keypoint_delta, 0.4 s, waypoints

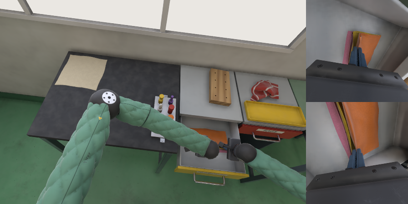R 490 947 280, 3 91 40, 8 -41 91, 2. L 321 947 294, 4 92 40, 8 -40 91, 2. Base. Camera 1709, 6 86 51, 100 -7 0

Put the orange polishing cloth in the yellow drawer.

R500500500499507484502492516 L500499500501493517499508485 B500500500
